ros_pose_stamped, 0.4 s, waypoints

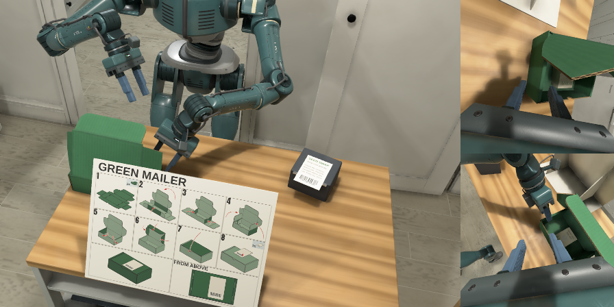R 491 -45 1097, 36 48 -80, 92 -32 22, 48. L 599 46 955, 23 -46 -86, -10 -89 45, 44. Base. Camera 1468 366 1895, -71 -10 -70, -19 98 5
right_pose: {position: {x: 0.4912, y: -0.0453, z: 1.0967}, orientation: {x: -0.754, y: -0.576, z: -0.303, w: 0.086}}
right_gripper: {position: 0.0477}
left_pose: {position: {x: 0.5992, y: 0.0461, z: 0.9549}, orientation: {x: 0.964, y: -0.023, z: 0.123, w: 0.236}}
left_gripper: {position: 0.0444}
base: {forward: 0.0000, left: 0.0000, turn_left: 0.000}

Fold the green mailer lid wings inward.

right_pose: {position: {x: 0.4789, y: -0.1029, z: 1.0766}, orientation: {x: -0.792, y: -0.461, z: -0.396, w: 0.062}}
left_pose: {position: {x: 0.6080, y: 0.0260, z: 0.9512}, orientation: {x: 0.941, y: -0.020, z: 0.338, w: 0.020}}
base: {forward: 0.0001, left: 0.0000, turn_left: 0.000}
